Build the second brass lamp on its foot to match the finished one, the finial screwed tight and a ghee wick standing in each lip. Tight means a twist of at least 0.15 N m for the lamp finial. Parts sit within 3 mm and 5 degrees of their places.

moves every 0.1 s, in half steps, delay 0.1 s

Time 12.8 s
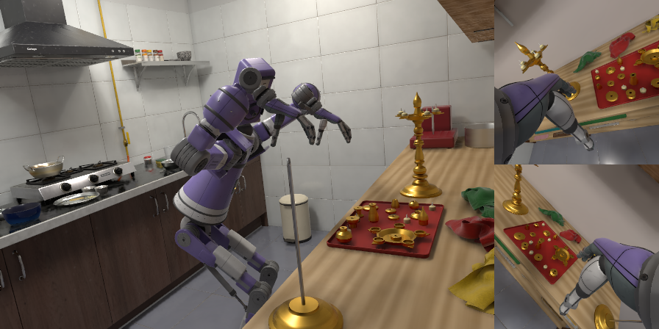C511 R528543537500600500597500475096t515488623i521606624m504606625r487607622e450545536 L577561626500600500403500525096t515512623i521394624m504394625r487393622e566525706

hold
R500496500 L500496500
R500486500e498488500 L498486500e506508494
R498474500e498476500 L498474500e510506490
R498464500e494462502 L500464500e508496490
R500452500500500498500e486442508 L500452500500500498500e504486490
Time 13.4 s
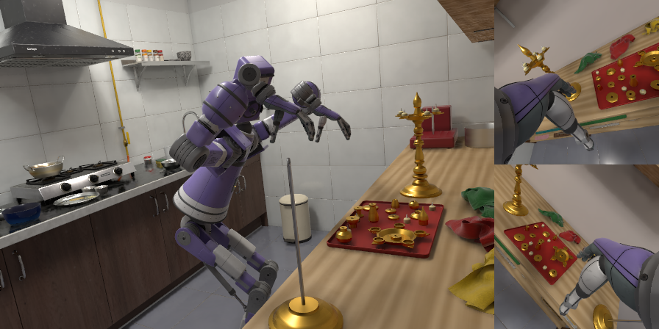C511 R528539537500600500597500475096t515488623i521606624m504606625r487607622e449542536 L577557626500600500403500525096t515512623i521394624m504394625r487393622e567526705

R500446502e484434510 L500446500e502482490
R498446502e488438508 L500448500e500474492
R498448500e492442506 L500450500e498470494
R500454500e492448504 L498454500e498472494
R500456500e492450504 L498454500e496470496
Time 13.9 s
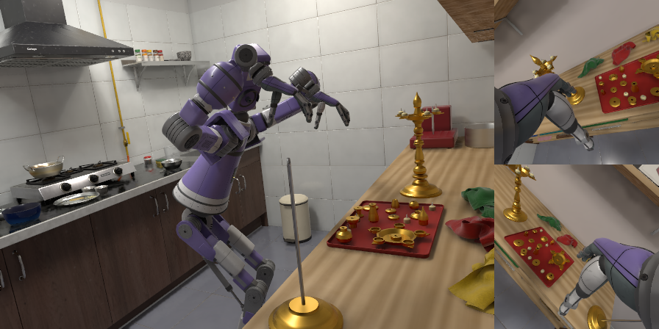C511 R527526537501600500597499475096t515488623i521606624m504606625r487607622e446526538 L576543626501600500403501525096t515512623i521394624m504394625r487393622e567520703

R500458500e492454504 L500458500e496468498
R500460500e492454504 L500460500e494470498
R500462500e492458502 L500462500e496472498
R498456500498500498500e490450504 L498456500e494468498
R498456500e488448504 L498456500500500498500e492466498
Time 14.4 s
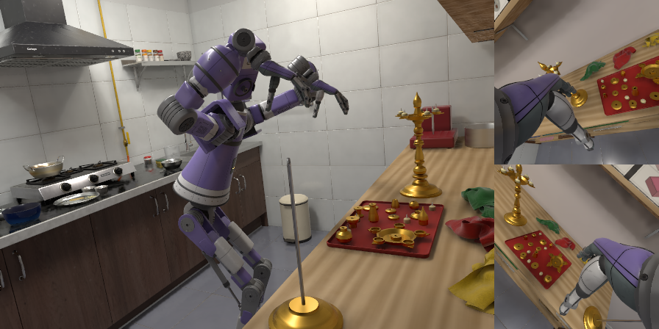C511 R527514537501600500597499475096t515488623i521606624m504606625r487607622e444510539 L576531626501600500403501525096t515512623i521394624m504394625r487393622e566510702

R498452500e488440506 L500452500e490464498
R500456500e490440506 L500456500e488466500
R502456500e488438508 L500458500e488470498
R502464500e488442506 L500464500e486476498
R502470500502500500500e488446504 L502472500500500502500e484480500
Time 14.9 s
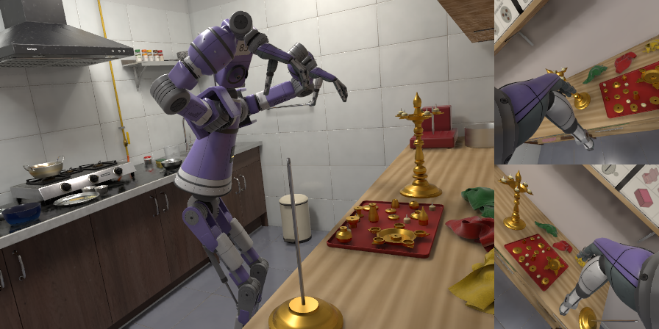C511 R527502538501600499597498475096t515488623i521606624m504606625r487607622e440494541 L576519626502600500403502525096t515512623i521394624m504394625r487393622e562502701

R504480498502500502500e490454504 L502482498e484488500
R506496498e498474502 L504500498500500502500e494508496
R504504498500500502500 L504508500e500516494
hold
R498494500
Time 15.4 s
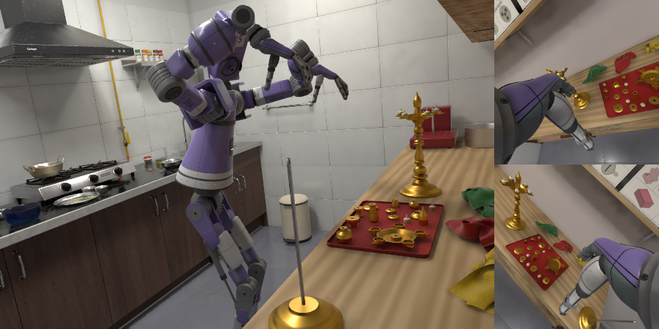C511 R528501537499600500597501475096t515488623i521606624m504606625r487607622e439488542 L577519626500600500403500525096t515512623i521394624m504394625r487393622e561503700

L498496500500500500500
hold
Lm500503500
Li498500500m500520498r500513501
Li496500500m500547483r500540494
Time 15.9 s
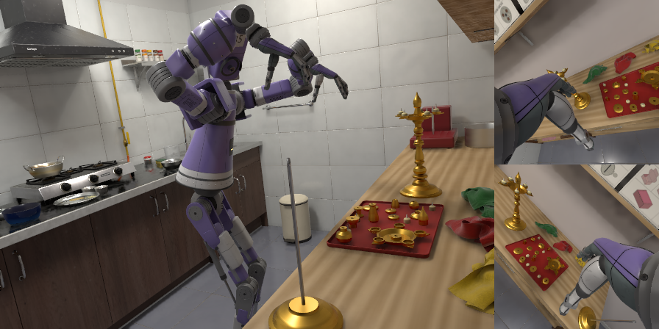C511 R528500537500600500597500475096t515488623i521606624m504606625r487607622e439488542 L577518626500600500403500525096t515512623i521394624m504395625r487393622e561502700

Li495500500m502556459r502561468
Lm502541454r503552451
L500498500i498500500m502517466r503526452
hold
Lr500500491
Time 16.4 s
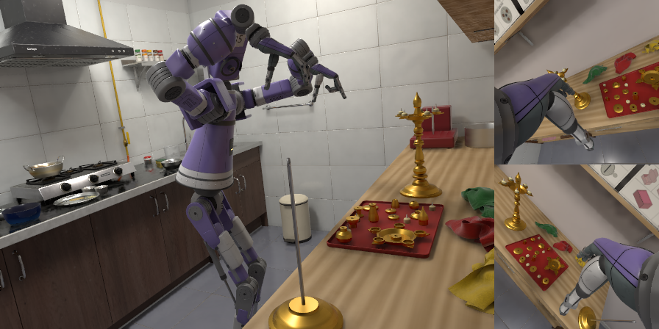C511 R528500537500600500597500475096t515488623i521606624m504606625r487607622e439488542 L577518626500600500403500525071t515512623i516396624m506456577r490460572e561502700

Lr500500497
Rm500497500
Ri498500500m500480498r500487501
Ri496500500m501453483r500460494
Ri495500500m502444459r502439468
Rm502459454r503448451
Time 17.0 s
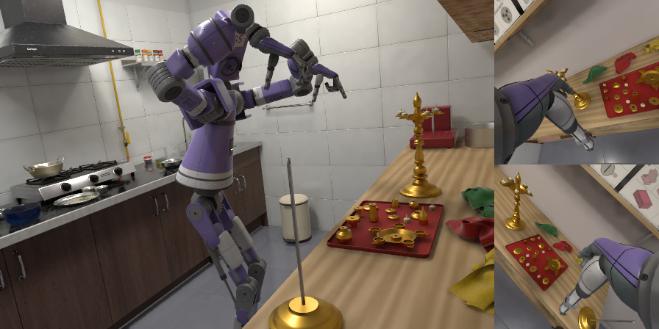C511 R528500537500600500597500475086t515488623i518605624m505572617r487579620e439488542 L577518626500600500403500525072t515512623i516394624m506457575r490460566e561502700

Ri498500500m502483466r503474452
hold
Rr500501490
R500500500r500500497
R498502500500498500500
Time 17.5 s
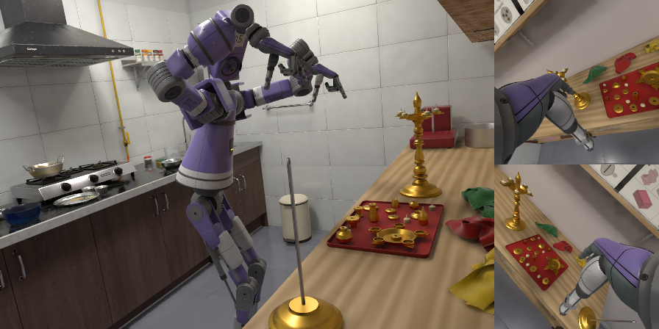C511 R528500537500600500597500475072t515488623i516605624m507543575r490541567e439488542 L577518626500600500403500525072t515512623i516394624m506457575r490460566e561502700

R498504498500494500500
R494506498500486500500
R492508496500482500500
R490512496500478500500
R490512496500478500500
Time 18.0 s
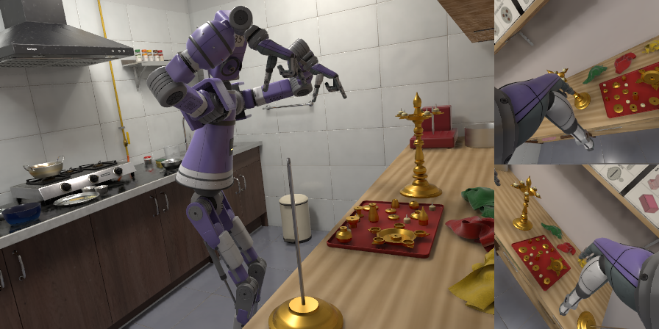C511 R527502537500600500599500485072t515488623i516605624m507543575r490540566e439492540 L577518626500600500403500525072t515512623i516394624m506457575r490460566e561502700

R492510498500480500500
R494508498500486500500
hold
hold
hold
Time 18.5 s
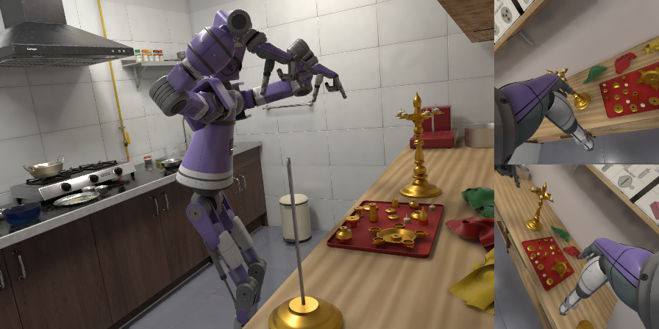C511 R525504536500600500600500498072t515488623i516605624m507543575r490540566e441498538 L577518626500600500403500525072t515512623i516394624m506457575r490460566e561502700

hold
hold
hold
R500502500
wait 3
R502494498506496488500
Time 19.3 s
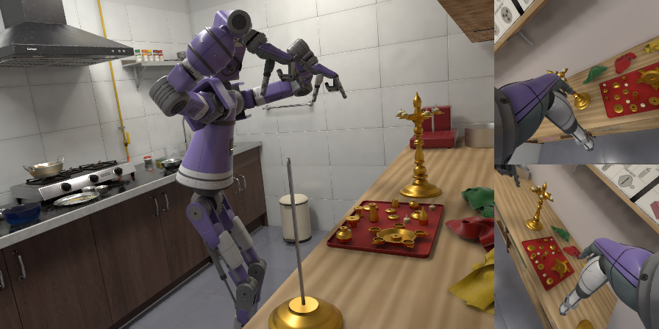C511 R525504536500600500600500498072t515488623i516605624m507543575r490540566e441499538 L577518626500600500403500525072t515512623i516394624m506457575r490460566e561502700

R506490496513490476500
R510500492521488469500e571632482
R514516488527490467500
R510522490521494481500
R506512504500500508500
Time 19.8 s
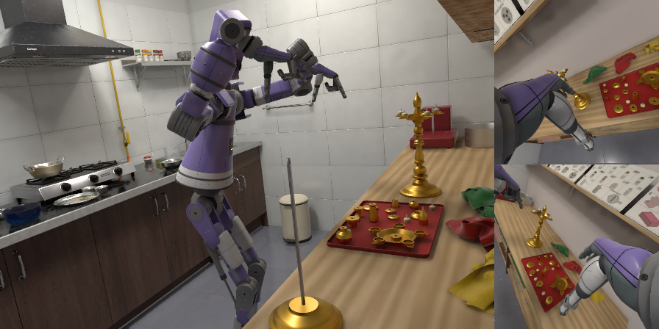C511 R528505535523596517597476504072t515488623i516605624m507543575r490540566e455526536 L577518626500600500403500525072t515512623i516394624m506457575r490460566e561502700

R500500516481504527500
R492494514475508533500
R482490501479512529500
R482490495485512518500
R494496500494504506500
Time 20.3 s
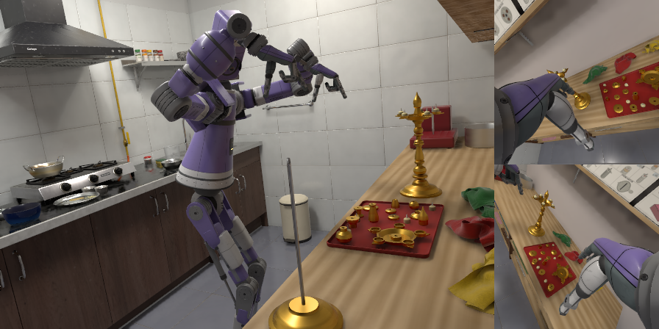C511 R525504536501600502600499499072t515488623i516606624m507543575r490540566e439496539 L576518626500600500403500525072t515512623i516394624m506457575r490460566e561502700

hold
hold
R500502502 L498498502
R504514504502496500500t500503501i500497501m500500499 L490494514496504502500t500497501i500503501m500500499e501494522
R508530506504490500500t500509503i500491503m500500498r500500498 L481488529494510504500t500490503i500509503m500500498r500500498e501486548
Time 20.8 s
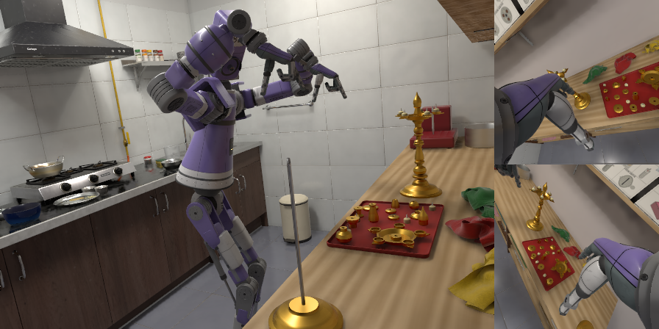C511 R525504536500600500600500499072t515488623i516605624m507543575r490540566e440497539 L576518626500600500403500525072t515512623i516395624m506457575r490460566e561502702

R512544512506484500500t500501500i500499500m499500500r499500500e512544490 L475484543490514506500t500496501i500504501m500500499r499500500e496478570
R512550516506482500500t500501500i499500500r500500501e494522498 L468478551488518508500t500488503i500512503m500500499r500500499e491476584
R512558516506480500500t500501500i499500500m500500501r500500501e482498505 L462478557488520508500t500501500i499500500m500500501r500500501e485482590
R510582516510474498500 L452474577482526511500t500499500i500501500e479504609
R508606516512470498500t500504501 L445470598476534515500t500493501i500508501m500500499r500500499e468530633
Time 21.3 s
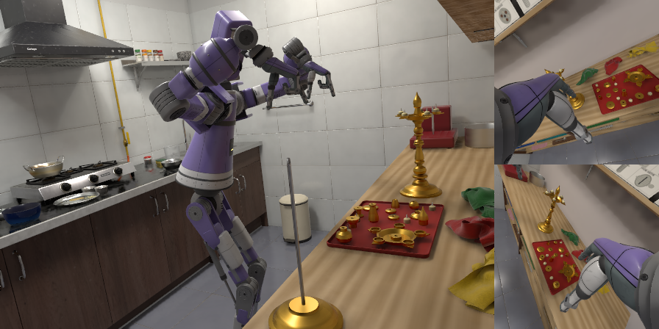C511 R528516539500600505599500512066t515492624i515602625m506543574r490540566e440502538 L569514637495599491407499538056t515502626i515405627m506457573r490460565e559497718

R502606512508494500500t500504501i500498501 L453484609473540517500t500500499i500499499m500500501r500500501
R496590506502524500500t500512502i501489502m500500497r500500498 L465496607471542517500t500498499i500502499
R486582500498544500500t499502500i500498500m499500500r500501500 L485516604476538515500t500495498i500504498m500500501r500500501
R480582497498550500500t500501499i500499499r500500501 L507538598484530510500t500492499i500509499
R474582493496552500500t500496499i500503499m500500501r500500501 L536566581500514498500t500490500i500510500
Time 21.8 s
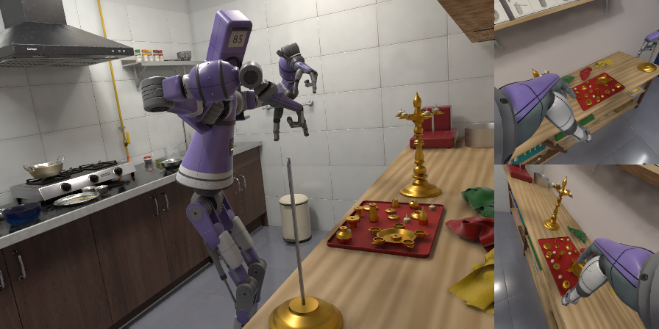C511 R528540542501600510600498508051t515502626i515593627m506543573r490540565e430495543 L558511662477594474425500566052t515500625i515408626m506457575r490460566e547511752

R470580489496552500500t500507501i500492501m501500499r500500499 L558586562512500488500
R462578491496552500500t500499500i500500499m501500500r500500499 L573598542516492486500t500483499i501517499m500500497r500500497
R454574493498550500500t500504500i500496500 L583602529516492486500t500498500i500503500m500499500r500500499
R436574494504546496500t501516500i501485500m500500498r500500498 L587602521514492486500t500498500i500504500m500500501r500500501
R418576492510544492500t500496499i500501500m500500501r500500501 L585602519514492486500t500499500i499501500r500500502e500526496
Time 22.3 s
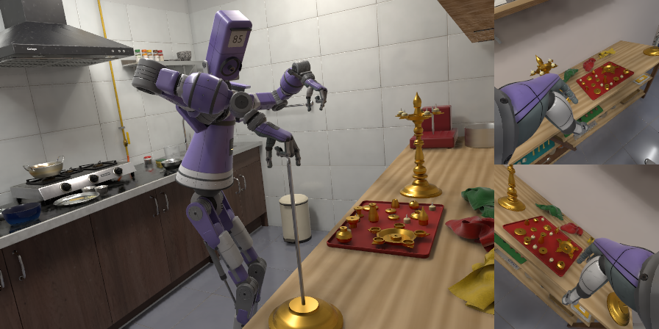C511 R517563540505600506591498459051t515502625i515592626m507543574r490540565e424482550 L576535678484597482427501568029t515484624i516424625m506456573r490460565e536522764

R402570491514540490500t500497500i500501500 L579602520514490486500t499497500i499505500e500524496
R392562493514538492500t499491499i499510499 L573606524514488484500t500496500i500505500
R396554497514534494500i500504499 L565612532512478486500t500495500
R408548499512528494500t500499499 L557614542508464492500i500502500
R432536498508520496500 L545612549502452496500t500498500i500502500
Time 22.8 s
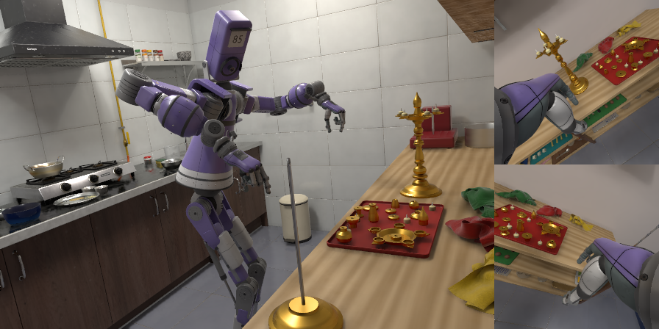C511 R494578539515598514573498432051t515501625i515592626m507543575r490540566e409489559 L594560684495600492420501560025t515482625i515428626m506457575r490460566e535528763

R454524497506514498500 L534606551500448498500t500493499i500509498m500500498r500500498
R474512497504508500500 L523594549498450498500t500499500i500501500m500500499r500500499
R490506500 L513580544498454498500t500499500r500500501
L505558534498464498500m500500501r500500501
L503538524500476500500
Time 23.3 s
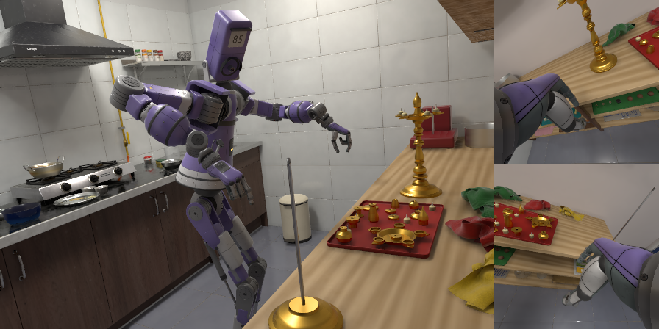C511 R484584539520597517565500424052t515501624i515593625m507543575r490540566e401492565 L603588698500600491402502519019t515477624i515430625m506457573r490460566e529536765

L502518512500488500500
hold
hold
hold
B501499498
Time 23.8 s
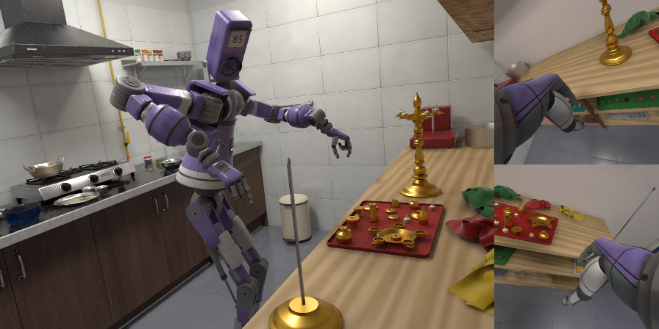C511 R484584539519597517565500424052t515501624i515593625m507543575r490540566e401492565 L603591700501600491401502511019t515477624i515430626m506457574r490460566e529537765

B505496492
B511491482
B518485470
B524479460
B530474451
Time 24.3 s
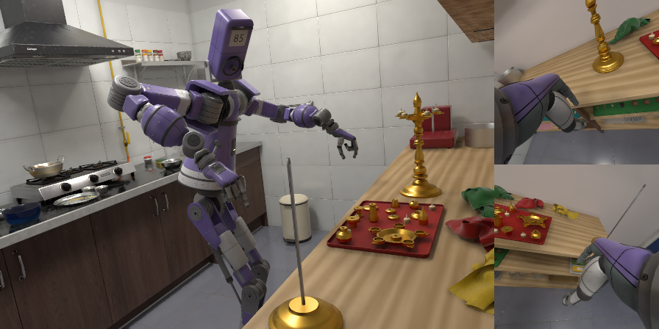C511 R479584530521597515559500419052t515501624i515593625m507543575r490540566e399492563 L610591682501600491402502519019t515477624i515430626m506457574r490460566e542537752

B534470445
R500500498 B538466437
B540463431
B542461427
B544459424
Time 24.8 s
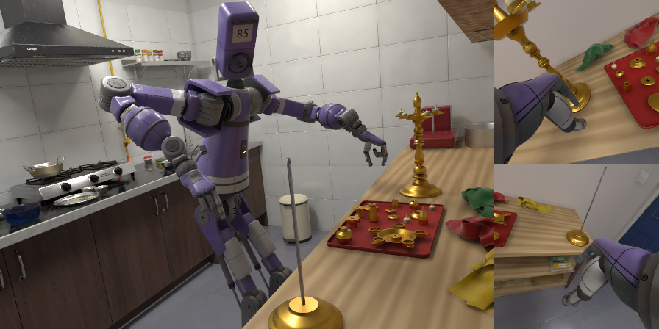C511 R462584507524597510539500408052t515501624i515593625m507543575r490540566e391492557 L625591624498600491409502541019t515477624i515430626m506457574r490460566e574537709

B545458422
B544459423
B543461427
B542461428
B539464434
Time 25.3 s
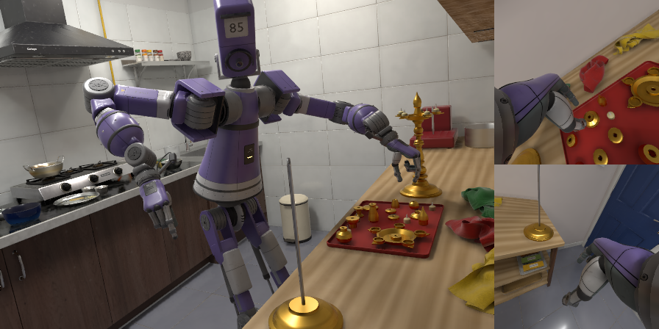C511 R437584487526597504515500401052t515501624i515593625m507543575r490540566e383492554 L624591560496600492422502562019t515477624i515430626m506457574r490460566e595537660

B536467438
B531473448
B527477455
B521482464
B515487474
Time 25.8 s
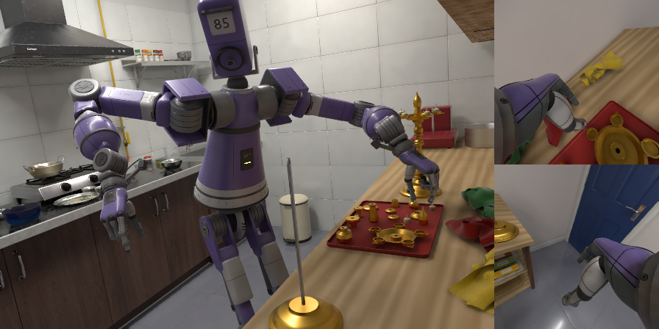C511 R413584476526597499494500400052t515501624i515593625m507543575r490540566e373492553 L612591508495600493437502577019t515477624i515430626m506457574r490460566e604537606

B509493486
hold
L502500504
hold
hold
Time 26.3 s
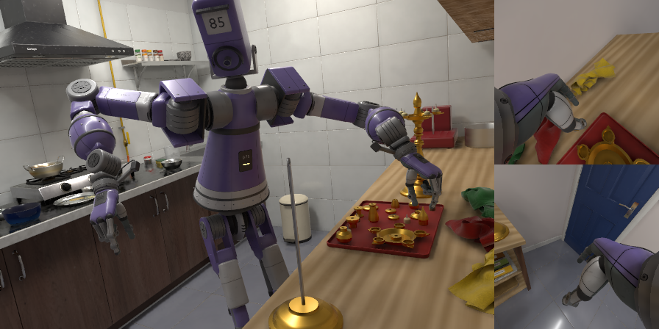C511 R411584475526597498491500400052t515501624i515593625m507543575r490540566e372492552 L610591503494600493439502579019t515477624i515430626m506457574r490460566e605537601

hold
hold
hold
hold
Le494514502
Le488534502
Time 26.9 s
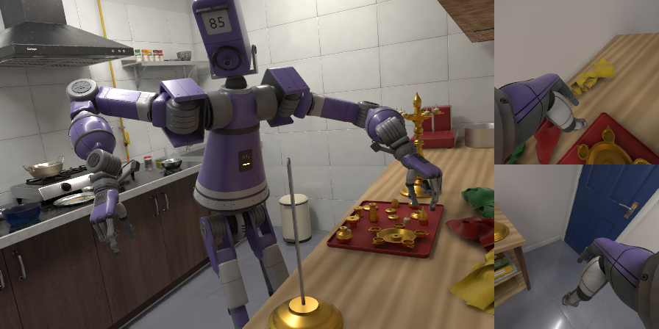C511 R411584475526597498491500400052t515501624i515593625m507543575r490540566e372492552 L610591502494600493439502579019t515477624i515430626m506457574r490460566e604538601

Le482548501
L498502500e478554499
Le474556497
Le468560495
Le464564491
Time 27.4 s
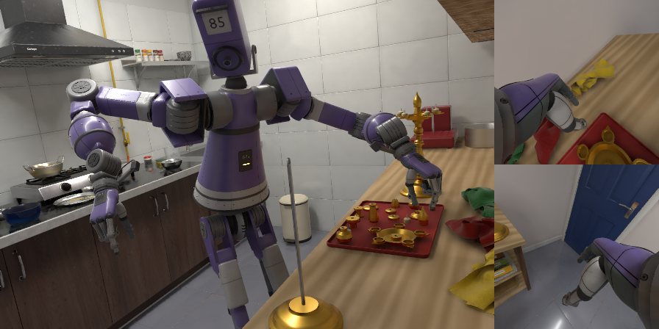C511 R411584475526597498491500400052t515501624i515593625m507543575r490540566e372492552 L610591502494600493439502579019t515477624i515430626m506457574r490460566e598552601

Le458564485
Le453568479
Le449566474
Le445564468
L500498498e441558462
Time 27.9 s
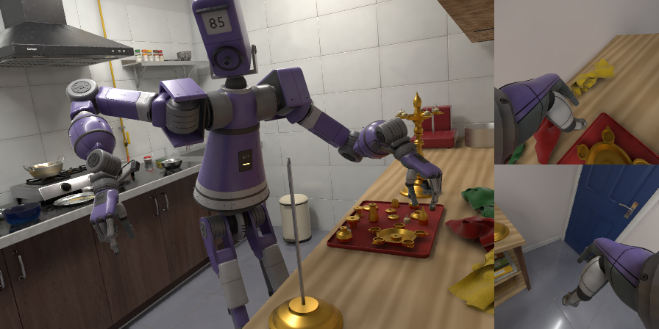C511 R411584475526597498491500400052t515501624i515593625m507543575r490540566e372492552 L610591502494600493439502579019t515477624i515430626m506457574r490460566e589566597

Le435556454
Le449540462
L500502500
hold
L500500500
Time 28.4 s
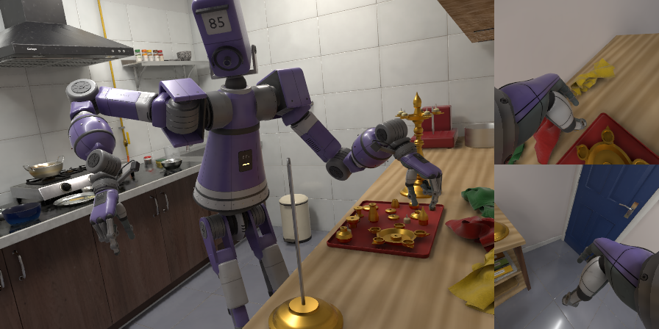C511 R411584475526597498491500400052t515501624i515593625m507543575r490540566e372492552 L610591502494600493439502579019t515477624i515430626m506457574r490460566e576577589

hold
L500500500
L504502512500498500500
L509506530500492500500
L516512557500484500500
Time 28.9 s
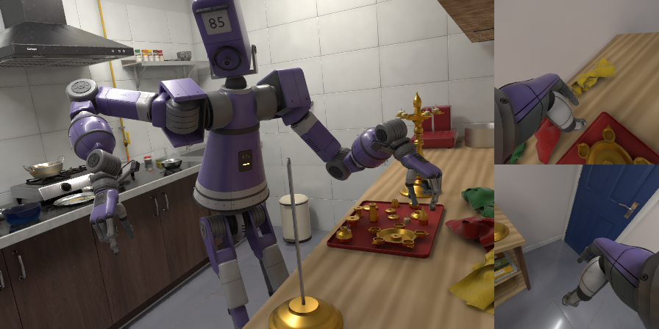C511 R411584475526597498491500400052t515501624i515593625m507543575r490540566e372492552 L610592504494600493438502578019t515477624i515430626m506457574r490460566e576577589

L524518581500478500500
L531524601500474500500
L537528613500470500500
L538530625500468500500e453508583
L538528625500466500500
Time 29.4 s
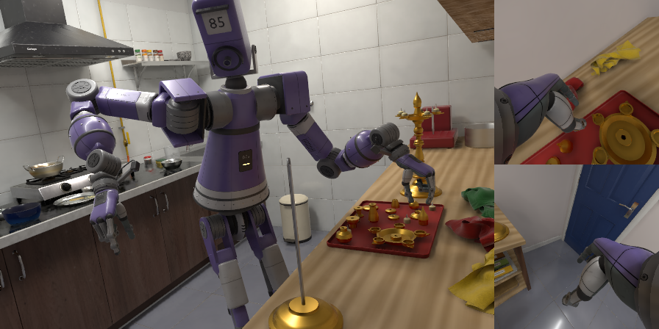C511 R411584475526597498491500400052t515501624i515593625m507543575r490540566e372492552 L619598531496600491420503560019t515477624i515430626m506457574r490460566e568580611

L538528625502466500500
L538528621502468500500
L537528615502470500500
L531524603500472500500
L524518577500478500500
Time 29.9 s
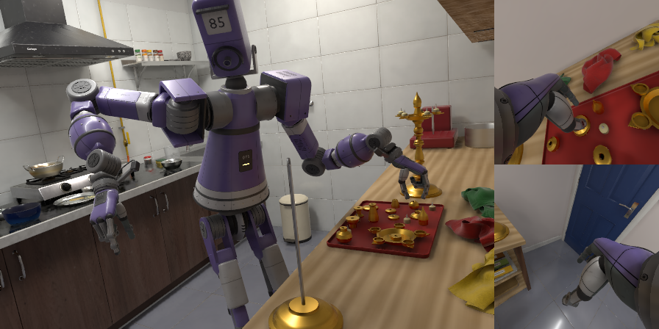C511 R411584475526597498491500400052t515501624i515593625m507543575r490540566e372492552 L629605562499599490406503535019t515477624i515430626m506457574r490460566e556579627

L515512548502486500500
L507506524
L504504510
L502502504500498500500
hold
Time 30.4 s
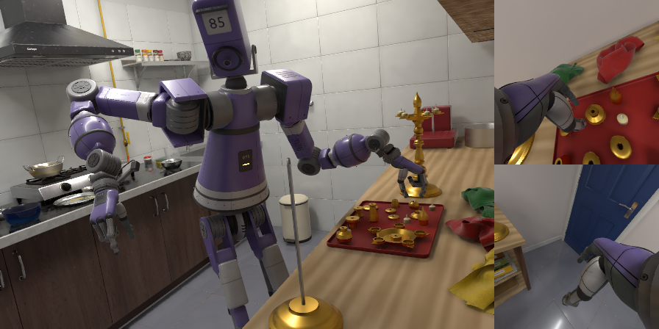C511 R411584475526597498491500400052t515501624i515593625m507543575r490540566e372492552 L631606569499600491404502529019t515477624i515430626m506457574r490460566e553579629

hold
hold
hold
L502512484
L505524470
L507540468
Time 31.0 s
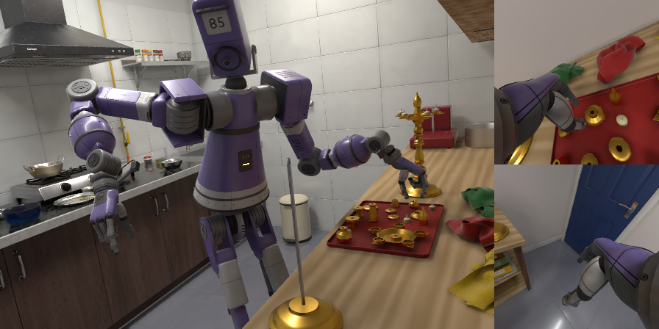C511 R411584475526597498491500400052t515501624i515593625m507543575r490540566e372492552 L632608567499600490404502528019t515477624i515430626m506457574r490460566e554579628

L505550474
L502548486
L500542494t500497500i500503500
L500524500500500498500t500494500i500505500
L500510500i500506500
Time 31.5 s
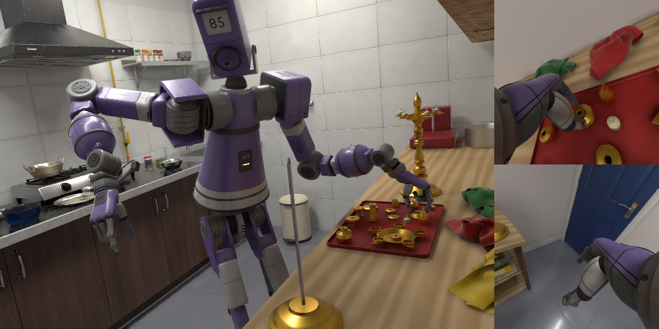C511 R411584475526597498491500400052t515501624i515593625m507543575r490540566e372492552 L632619563499600491404502528018t515476624i516431626m506457574r490460566e553582623

Lt500495500i500506500
Lt500494500i500506500
Lt500493499i500508499
L500504502t500492499i501509499
Lt500491499i501509499
Li500504499
Lt501490498i502511497
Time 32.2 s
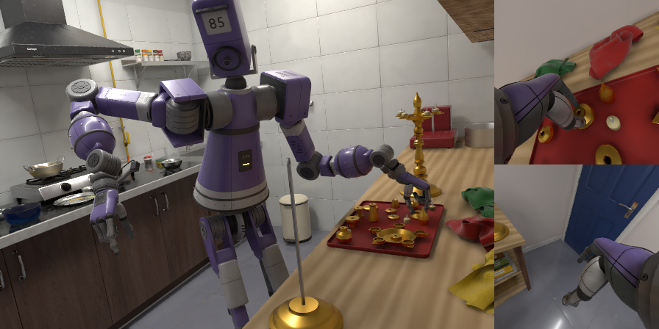C511 R411584475526597498491500400052t515501624i515593625m507543575r490540566e372492552 L632619563500600490404503528013t515474626i515436627m506457574r490460566e552582623

Lt502476492i504525490m500500497r500500497
Lt504464485i507536482
Lt505461483i508539480m500500497r500500497
Lm500500497r500500497
Lm500500497r500500497
Lm500500497
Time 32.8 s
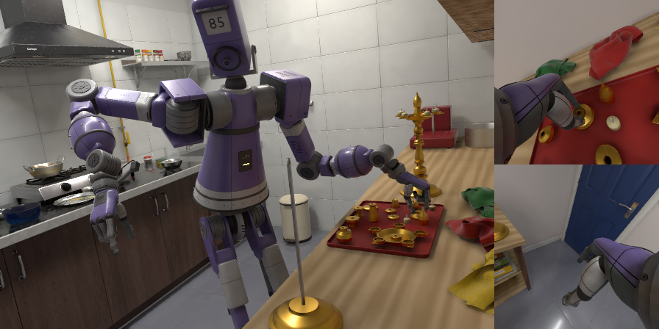C511 R411584475526597498491500400052t515501624i515593625m507543575r490540566e372492552 L633619563500600490404503529010t514472625i515438626m506456571r490460563e552582623

Lm500500497r500499497
L500504502
L500492502m500500497r500499497
L500472502
L502436500m500500497r500499498
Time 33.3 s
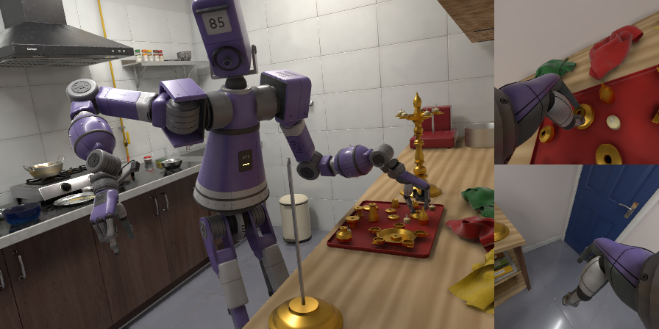C511 R411584475526597498491500400052t515501624i515593625m507543575r490540566e372492552 L632617563500600491404503528009t516471625i515438626m506456566r490459557e553582623

L498410498
L490398488500504500500
L479402477500512500500m500499498r500499499
L461416459500524500500
L444428440500534502500
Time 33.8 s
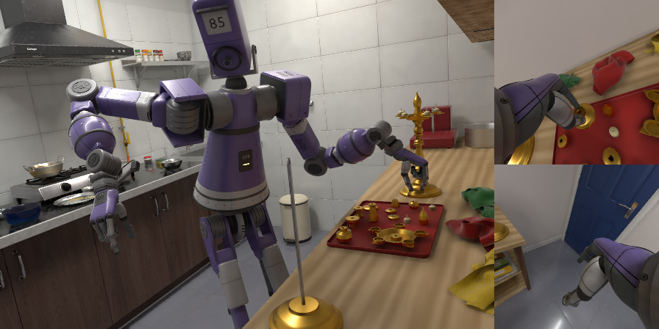C511 R411584475526597498491500400052t515501624i515593625m507543575r490540566e372492552 L628594559500600491407503536009t516471625i515438626m506455563r490457556e561578624

L436438428500538502500
L434442422500538500500
L438448420500534500500
L442450418500532502500
L447454414500534502500
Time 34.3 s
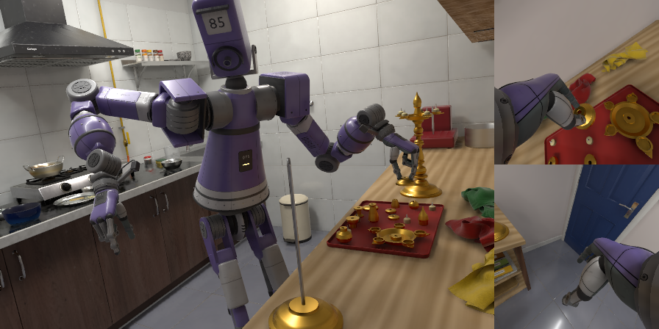C511 R411584475526597498491500400052t515501624i515593625m507543575r490540566e372492552 L612579539497600492423503564010t516471625i515438626m507455562r490457556e573575616

L449458408500536500500
L453464407498534500500
L453464403498532502500
L455464401498530502500
L455464399498530500500t502463483
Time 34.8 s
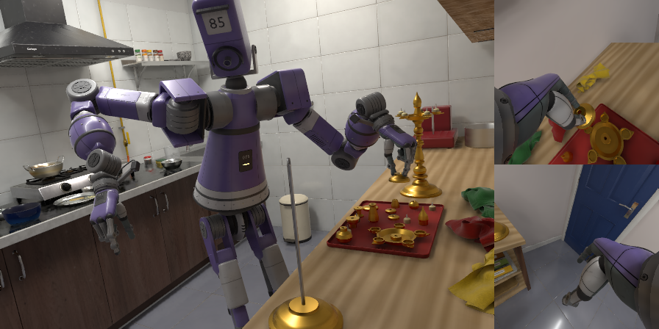C511 R411584475526597498491500400052t515501624i515593625m507543575r490540566e372492552 L600571517494600493443502582010t516471625i515438626m507455562r490457556e583571600

L453466401498532500500
L451464402498532500500
L447462404498532500500
L443460404498532500500
L441460408500532502500
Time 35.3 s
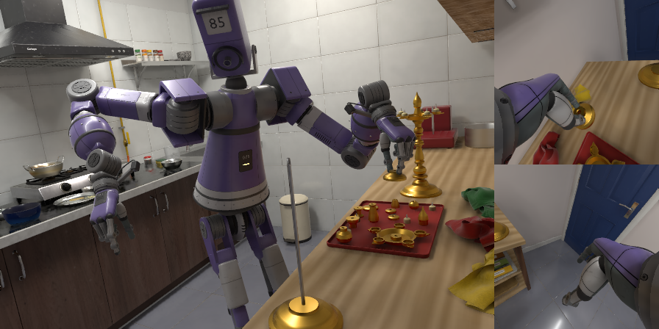C511 R411584475526597498491500400052t515501624i515593625m507543575r490540566e372492552 L587562491493600495468503595009t515471625i515438626m507455562r490457556e587565574

L439458412500532502500
L433456414498528500500
L430454418498522500500
L428454424498516500500
L426452428498510500500
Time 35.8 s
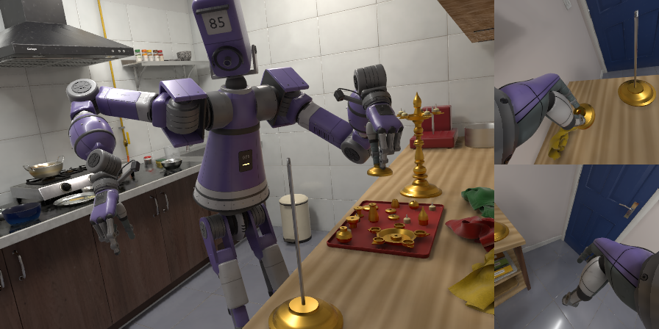C511 R411584475526597498491500400052t515501624i515593625m507543575r490540566e372492552 L568550467492600498494502600009t515471625i515438626m507455562r490457556e581552546

L422452430498508500500e472444433
L418450431498508500500e488426446
L418448435498510500500e493414452
L418448441498510502500e485412454
L416448445498508502500e463426451
